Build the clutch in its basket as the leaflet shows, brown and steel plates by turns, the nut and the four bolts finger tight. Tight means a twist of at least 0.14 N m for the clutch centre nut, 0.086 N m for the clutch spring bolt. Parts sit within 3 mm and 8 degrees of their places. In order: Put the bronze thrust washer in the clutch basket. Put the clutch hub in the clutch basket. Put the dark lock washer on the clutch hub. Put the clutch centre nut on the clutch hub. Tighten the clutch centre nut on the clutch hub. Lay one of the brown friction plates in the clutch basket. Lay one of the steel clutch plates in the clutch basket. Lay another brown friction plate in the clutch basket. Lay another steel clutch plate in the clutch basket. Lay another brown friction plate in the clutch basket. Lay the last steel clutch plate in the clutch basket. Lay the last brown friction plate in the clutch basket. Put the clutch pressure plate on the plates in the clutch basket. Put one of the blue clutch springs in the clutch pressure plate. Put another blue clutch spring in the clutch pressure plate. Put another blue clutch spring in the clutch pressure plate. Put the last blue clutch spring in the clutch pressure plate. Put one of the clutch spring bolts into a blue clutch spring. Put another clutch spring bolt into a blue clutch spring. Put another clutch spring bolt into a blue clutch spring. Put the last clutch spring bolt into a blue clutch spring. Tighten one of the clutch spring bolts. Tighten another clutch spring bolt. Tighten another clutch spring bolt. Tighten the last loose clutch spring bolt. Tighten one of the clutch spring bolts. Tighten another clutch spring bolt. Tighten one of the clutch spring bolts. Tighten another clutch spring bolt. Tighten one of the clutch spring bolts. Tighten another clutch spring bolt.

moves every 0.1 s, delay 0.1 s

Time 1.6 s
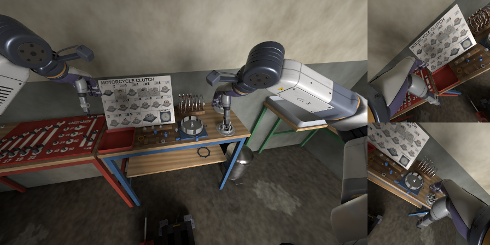C541 R534572347500600500482500598096t515488623i521606624m504606625r487607622l472604602e614554305 L419561348500600500518499402096t515512623i521394624m504394625r487393622l472396602e377561275

hold
Lm500502500
Li498500500m500519499r500511501l500502501
Li496500500m500544485r500542494l502524507
Li495500500m501556462r502564467l506554496
Li496500500m502543456r503553448l507562468
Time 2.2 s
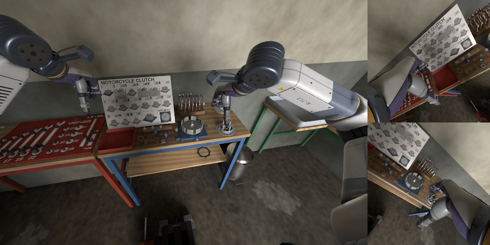C541 R534572347500600500482500598096t515488623i521606624m504606625r487607622l472604602e614554305 L419561348500600499518499402087t515512623i518395624m504426618r487420621l473409608e377561275

Lm502519467r502525452l504540454
hold
Lm501502493l501500485
Lm500501496r500500498l501500497
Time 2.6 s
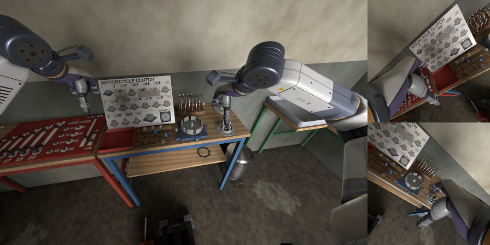C541 R534572347500600500482500598096t515488623i521606624m504606625r487607622l472604602e614554305 L419561348500600500518500402072t515512623i515395624m506456578r490460568l478461564e377561275

Rm500498500 Lm500500497r500500499l501500498
Ri498500500m500481499r500489501l500498501
Ri496500500m500456485r500458494l502476507 Ll500500498
Ri495500500m502444462r502436467l506446496 Ll500500498
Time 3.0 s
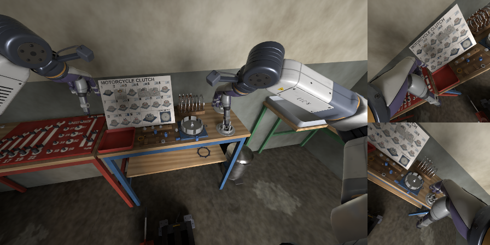C541 R534572347500600500482500598096t515488623i520606624m504595625r487601622l472603603e614554305 L419561348500600500518500402072t515512623i515395624m506456575r490460566l479461562e377561275

Ri496500500m502457456r503447447l507438468
Rm502480467r502475452l504460454
Rm501495486
Rm500499493l501500485
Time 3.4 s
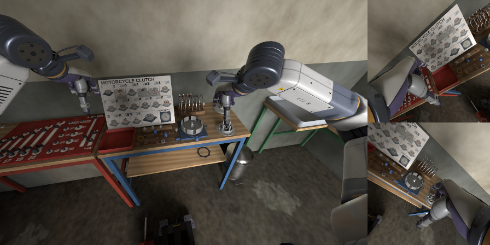C541 R534572347500600500482500598071t515488623i516605624m506544580r490540570l478538570e614554305 L419561348500600500518500402072t515512623i515395624m506456575r490460566l478461560e377561275

Rm500500495r500500498l501500497
R505501502l501500498 L506503499500501500500
R513503505 L517508496500503500500
R525507509l500500498 L531514493500505500500
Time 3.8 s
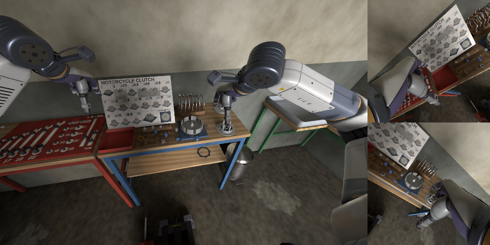C541 R535572347500600500482500598072t515488623i515605624m506543574r490540567l479539562e615555305 L421562348500600500517500402072t515512623i515395624m506456575r490460566l478461560e377561275

R537510513l500500498 L544519491500507500500
R545511516 L552523490500509500500
R547511518 L554524489500510500500
R546512518 L553524489500509500500
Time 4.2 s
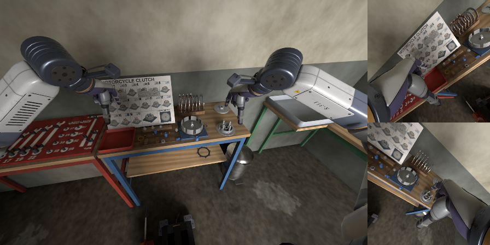C541 R551576353500600500482500598072t515488623i515605624m506543574r490540567l478539560e623557295 L439570344500600500506500400072t515512623i515395624m506456575r490460566l478461560e381565280

R545511517 L552524489500509500500
R539510514 L546521490500508500500
R528507510 L535516492500506499500
R516504506 L520510495500504499500e509503506
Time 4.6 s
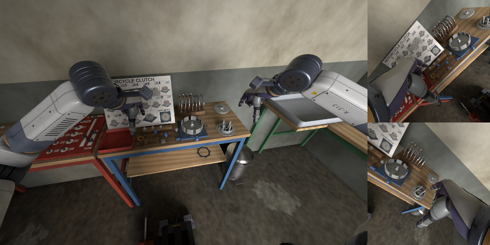C541 R569581360500600500482500598072t515488623i515605624m506543574r490540567l478539560e631558282 L461580340500600500493500400072t515512623i515395624m506456575r490460566l478461560e391572288

L507504498e503500502
Le499498500
hold
R500500500
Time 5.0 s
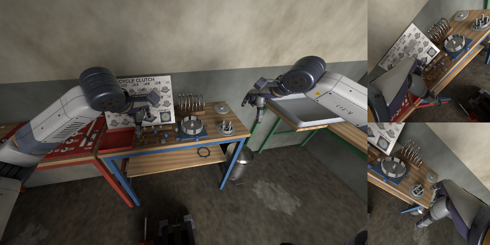C541 R571581361500600500482500598072t515488623i515605624m506543574r490540567l478539560e632558281 L463581339500600500492500400072t515512623i515395624m506456575r490460566l478461560e392571288

hold
hold
B501500500
B509500500
B523500500
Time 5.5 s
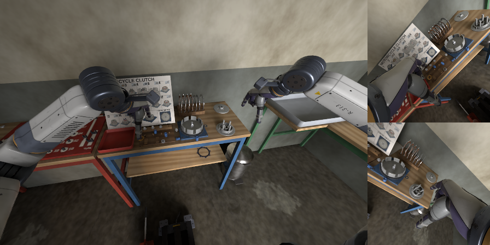C541 R571581361500600500482500598072t515488623i515605624m506543574r490540567l478539560e632558281 L463581339500600500492500400072t515512623i515395624m506456575r490460566l478461560e391571289

B538500500
B550500499
B556500499
B557501500
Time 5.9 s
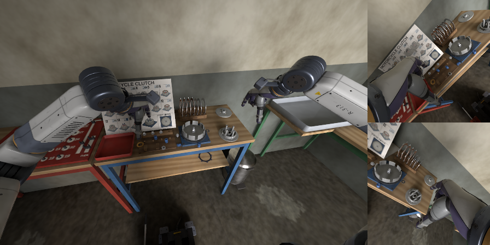C541 R571581361500600500482500598072t515488623i515605624m506543574r490540567l478539560e632558282 L463581340500600501492501400072t515512623i515395624m506456575r490460566l478461560e391571289

B552501500
B543500499
B531500499
B517500500
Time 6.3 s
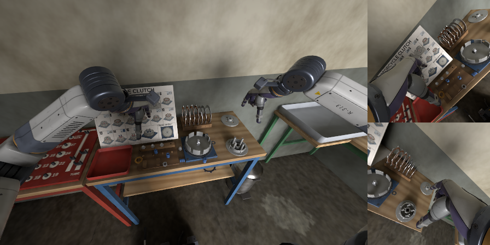C541 R571581361500600500482500598072t515488623i515605624m506543574r490540567l478539560e632558280 L463581339500600500492500400072t515512623i515395624m506456575r490460566l478461560e392571288

hold
hold
hold
hold
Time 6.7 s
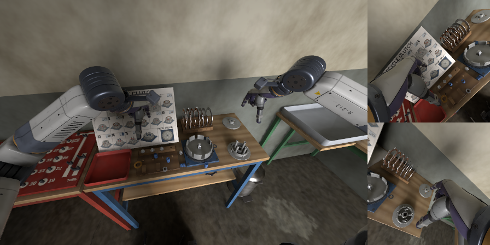C541 R571581361500600500482500598072t515488623i515605624m506543574r490540567l478539560e632558281 L463581339500600500492500400072t515512623i515395624m506456575r490460566l478461560e391571288

hold
hold
hold
hold
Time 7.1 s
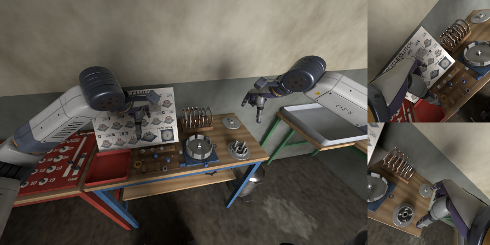C541 R571581361500600500482500598072t515488623i515605624m506543574r490540567l478539560e632558281 L463581339500600500492500400072t515512623i515395624m506456575r490460566l478461560e391571288

hold
hold
hold
R500504500e500504500 L500504500e500504500
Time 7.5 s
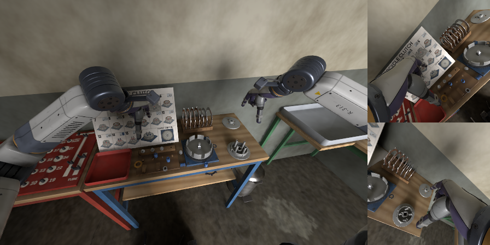C541 R571581361500600500482500598072t515488623i515605624m506543574r490540567l478539560e632558281 L463581339500600500492500400072t515512623i515395624m506456575r490460566l478461560e391571288

R500511500e500512500 L500511500e500512500
R500520500e500518500 L500520500e500519500
R500526500e500523499 L500526500e499524499
R500528500e501524498 L500528500e499526499
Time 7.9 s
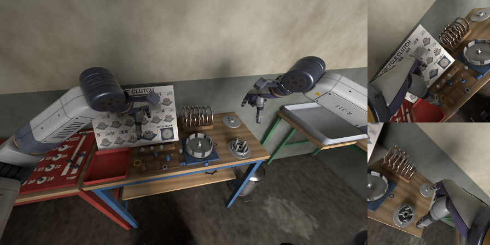C541 R571582361500600500482500598072t515488623i515605624m506543574r490540567l478539560e632559281 L463582339500600500492500400072t515512623i515395624m506456575r490460566l478461560e391573288

R500525500e500523499 L500525500e500525499
R500520500e500520500 L500520500e500520500
R500520500e500520500 L500519500e500519500
R500520500e500520500 L500520500e500520500
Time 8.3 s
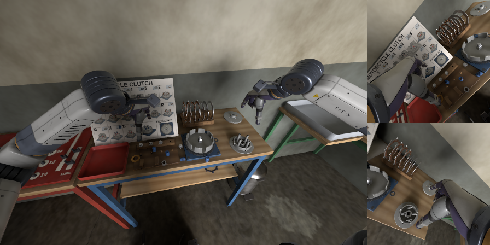C541 R571583361500600500482500598072t515488623i515605624m506543574r490540567l478539560e632558281 L463583339500600500492500400072t515512623i515395624m506456575r490460566l478461560e391573288

R500519500e500519500 L500519500e500519500
R500516500e500518501 L500516500e500517501
R500510500e499516502 L500510500e501513502
hold
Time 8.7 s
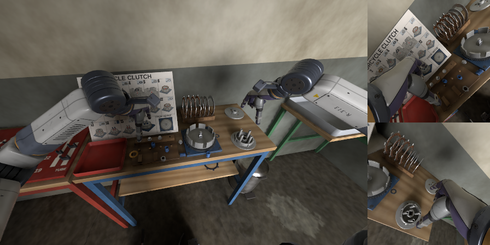C541 R571582361500600500482500598072t515488623i515605624m506543574r490540567l478539560e632558281 L463582339500600500492500400072t515512623i515395624m506456575r490460566l478461560e391572288

R500500500
hold
hold
hold
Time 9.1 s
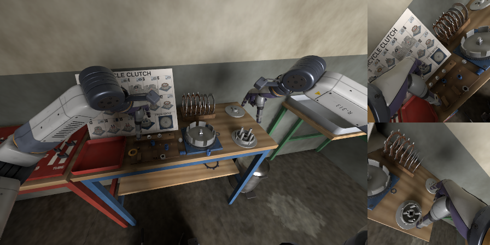C541 R571581361500600500482500598072t515488623i515605624m506543574r490540567l478539560e632558281 L463581339500600500492500400072t515512623i515395624m506456575r490460566l478461560e391571289

L495507499500496500500t500495502i500510502
L489515496500490500500t500488501i500517499
L482526493500482500500t500489501i500516497e489506489
L476534492500477500500t500489499i500512490e484503485
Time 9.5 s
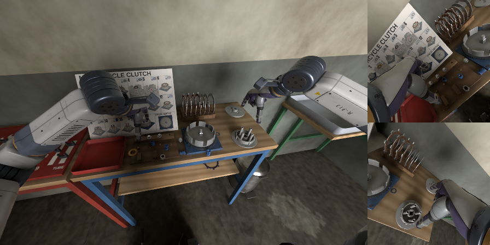C541 R571581361500600500482500598072t515488623i515605624m506543574r490540567l478539560e632558281 L461584339500600500498500400062t515507624i515404625m506456575r490460566l478461560e390573287

L473538491500474500500t500490494i501512484e483501484
L472539491499474500500t500488488e487501486
L475537492499476500500t500488484i500503493
L479533494500480500500t500495491i500501498
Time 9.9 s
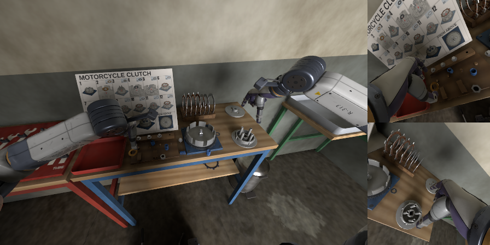C541 R571581361500600500482500598072t515488623i515605624m506543574r490540567l478539560e632558281 L449601335500600500538500407035t516490617i516423609m506456575r490460566l478461560e383575280

L488525496500488501500t500495493
L496516498t500496500i501504498m500500499r500500499l501500499
L500507500t500498497i500500499r501500500
Lt500497500i500505499r500500499
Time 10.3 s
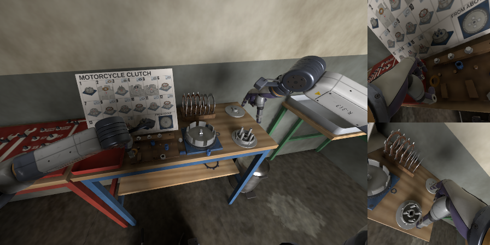C541 R571581361500600500482500598072t515488623i515605624m506543574r490540567l478539560e632558281 L444610333500600500551500414029t516484608i516424608m506456574r490460566l478461560e383579278

Lt500500498i499498501r500500501
Lm500500501
hold
Li500499500
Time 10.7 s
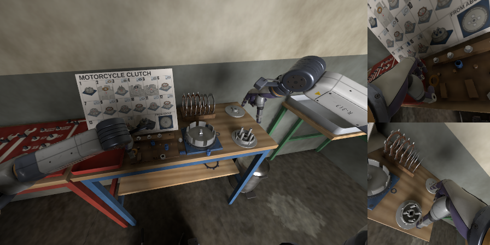C541 R571581361500600500482500598072t515488623i515605624m506543574r490540567l478539560e632558281 L444610333500600500551500414027t516482607i516424608m506456574r490460566l479461559e383579278

hold
hold
hold
Lr500500499
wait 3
L500503500
L501506500
L501508501
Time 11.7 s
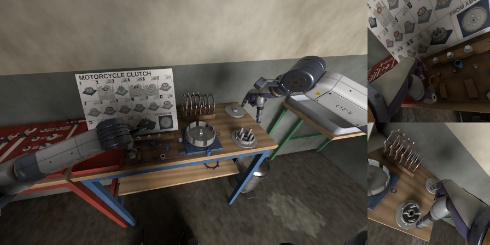C541 R571581361500600500482500598072t515488623i515605624m506543574r490540567l478539560e632558281 L444611333499600500551500414028t516483607i516423608m506456575r490460566l479461559e383579277

L501509501500500499500
L501509501
L500508500
L500506500
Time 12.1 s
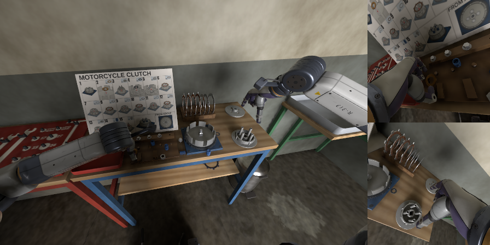C541 R571581361500600500482500598072t515488623i515605624m506543574r490540567l478539560e632558281 L445615334500600500551500414028t516483607i516423608m506456575r490460566l479461559e383581277

L500504500
L500502500
hold
hold
hold
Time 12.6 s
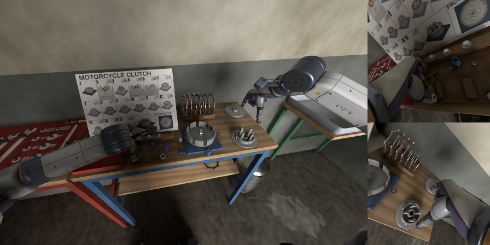C541 R571581361500600500482500598072t515488623i515605624m506543574r490540567l478539560e632558281 L445616333500600500551500414028t516483607i516423608m506456575r490460566l479461559e383582276

L500501500
hold
L500502500
hold
L500502500
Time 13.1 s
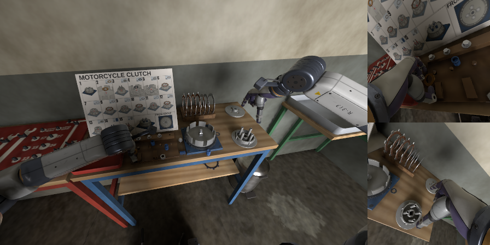C541 R571581361500600500482500598072t515488623i515605624m506543574r490540567l478539560e632558281 L445617333500600500551500414028t516483607i516423608m506456575r490460566l479461559e383582276

hold
hold
Lt501495500i500505500
L500501500
hold
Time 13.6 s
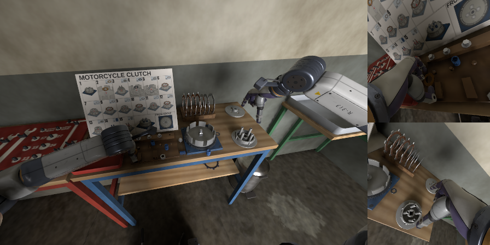C541 R571581361500600500482500598072t515488623i515605624m506543574r490540567l478539560e632558281 L445617334500600500551500414027t516482607i516424607m506456575r490460566l479461559e383582276

L500501500i501505500
Lt500499500
L500502500t500499500i500505501
Lt500504500i501504501
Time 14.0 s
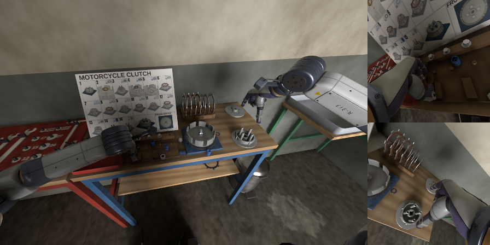C541 R571581361500600500482500598072t515488623i515605624m506543574r490540567l478539560e632558281 L445617334500600500551500414019t516478607i517431607m506456575r490460566l479461559e383583276

L500501500i500505501
Lt500498499i500501499m500500499
Lt501494499i500502499m500500497r500500498l500499498
Lr500500497l500500497
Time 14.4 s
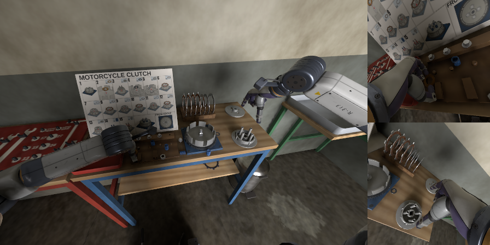C541 R571581361500600500482500598072t515488623i515605624m506543574r490540567l478539560e632558281 L445617334500600500551500414020t516481607i517435608m506456575r490460566l479461559e383583276

Lm500500497
Lm500500497r500500497l501500498
Lt500497499m500500497r500500497l501499498
hold
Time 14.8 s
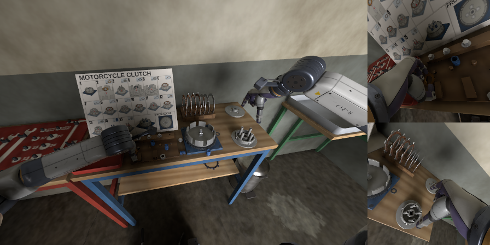C541 R571581361500600500482500598072t515488623i515605624m506543574r490540567l478539560e632558281 L445617334500600500551500414018t517477607i517432608m506456571r490460563l479461556e383583276

Lm500500497r500500497l500500498
L500500500
L499499500m500500497r500499498l500499498
L499496501
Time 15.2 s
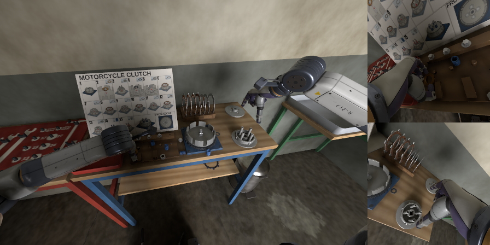C541 R571581361500600500482500598072t515488623i515605624m506543574r490540567l478539560e632558281 L445617333500600500551500414018t517477607i517432608m506456567r490460560l479460554e383582276

L500492501
L504490501i501505498m500499498r500499499
L509490502500502500500
L516490505500505500500
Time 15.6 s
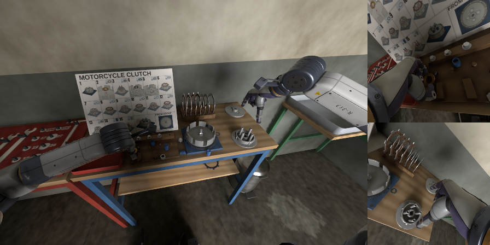C541 R571581361500600500482500598072t515488623i515605624m506543574r490540567l478539560e632558281 L445614334500600500551500414018t517477607i517432608m506456565r490459558l479459553e383582277

L525490508500507499500
L536490510500510498500
L545490513501513498500e525496524
L550490515501514498500e530494526
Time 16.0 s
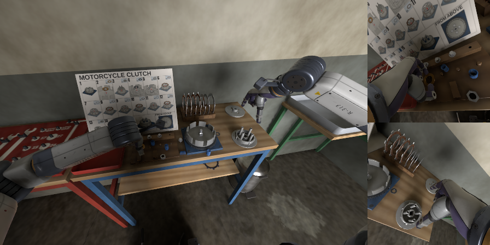C541 R571581361500600500482500598072t515488623i515605624m506543574r490540567l478539560e632558281 L458610337502600500540499408019t517477607i517432608m506455564r490459558l479459553e392580286

L552490516501515498500e533495525
L553491515500515498500e533496523
L554491516500515498500e535495522
L554490516501516497500e537493520
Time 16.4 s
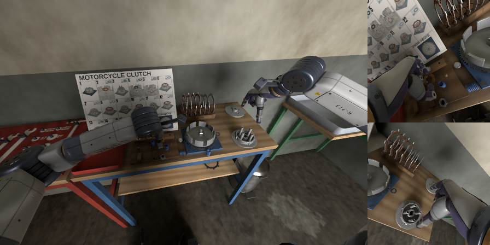C541 R571581361500600500482500598072t515488623i515605624m506543574r490540567l478539560e632558281 L477606343504600500522499402019t517477607i517432608m506455564r490459558l479459553e403579294

L554490516501516497500
L553490516501515497500
L554490516501515497500
L551492515501514497500t499497498r499499499
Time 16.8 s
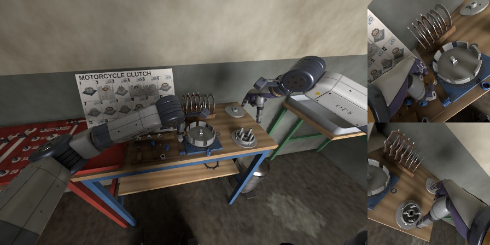C541 R571581361500600500482500598072t515488623i515605624m506543574r490540567l478539560e632558281 L503602351507600498496499400019t517477607i517432608m506455564r490459558l479459553e423575304

L545495513501513498500
L531501510501509498500e522496505
L515506505
L503508502501501499500
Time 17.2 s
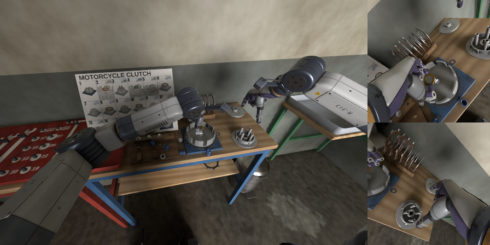C541 R571581361500600500482500598072t515488623i515605624m506543574r490540567l478539560e631558281 L519600356509600498480499402019t517477607i517432608m506455564r490458557l479459552e433574306

hold
L499501500
hold
hold
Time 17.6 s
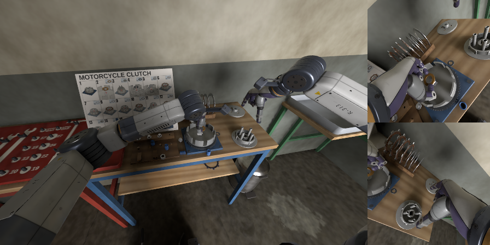C541 R571581361500600500482500598072t515488623i515605624m506543574r490540567l478539560e632558281 L519602356510599498480500402019t517477607i517431608m506455564r490458557l479459552e433574306

hold
L500501500
L500502499499501500500
L500504499
L500505500
L500506500
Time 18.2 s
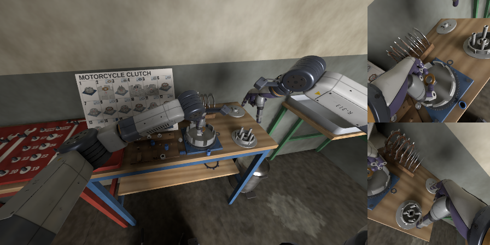C541 R571581361500600500482500598072t515488623i515605624m506543574r490540567l478539560e632558281 L520603356510599497479499402019t517477607i517431608m506455564r490458557l479459552e432575306

L500506500
L500506500
L500506500
L500506500
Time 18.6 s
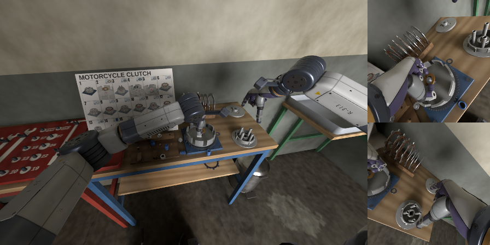C541 R571581361500600500482500598072t515488623i515605624m506543574r490540567l478539560e632558281 L520605356510599497479499402019t517477607i517431608m506455564r490458557l479459552e432576305

L500506500
L500505500
L500503500
L500502500
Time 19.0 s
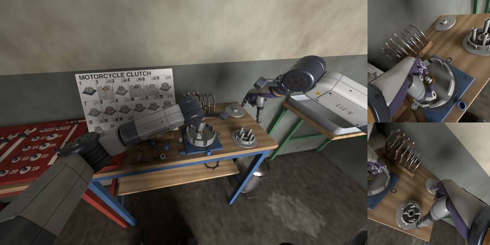C541 R571581361500600500482500598072t515488623i515605624m506543574r490540567l478539560e632558281 L520608356510599497479499402019t517477607i517431608m506455564r490458557l479459552e432578305

L500502500
L500502500
L500503500
L500504500
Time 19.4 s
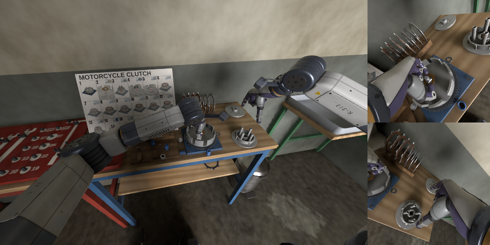C541 R571581361500600500482500598072t515488623i515605624m506543574r490540567l478539560e632558281 L520609356510599497479499402019t517477607i517431608m506455564r490458557l479459552e432578305

L500505500
L500504500
hold
hold
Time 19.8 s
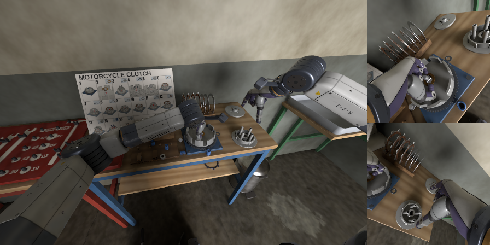C541 R571581361500600500482500598072t515488623i515605624m506543574r490540567l478539560e632558281 L520610356510599497479499402019t517477607i517431608m506455564r490458557l479459552e432579305

hold
Lt499499499i500502499
Lt499500500i500501500
Lt500502500i500498500
Lt500505501i500496500
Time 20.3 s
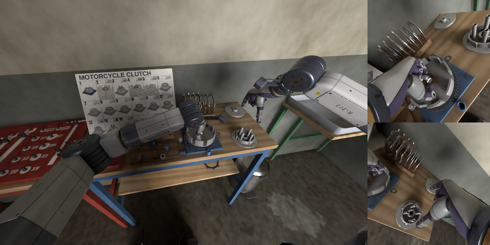C541 R571581361500600500482500598072t515488623i515605624m506543574r490540567l478539560e632558281 L520610356510599497479499402019t516477607i517431608m506455564r490458557l479459552e432579305

Lt500504500i499494500m500500501r500500501
Li499496500m500501505r500500502l500500502
Lt500500499m500500506r501503504l500501503
Lm500500506r500501506
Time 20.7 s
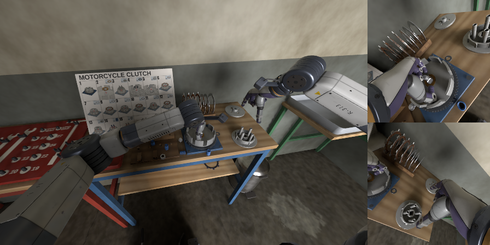C541 R571581361500600500482500598072t515488623i515605624m506543574r490540567l478539560e632558281 L520610356510599497479499402025t516481607i516426608m506456568r490459559l478459554e432579305

Lm500499504l500501502
Lm500500503l500500502
L500499500m500501503
L500497500m500501502r500500501l500500502
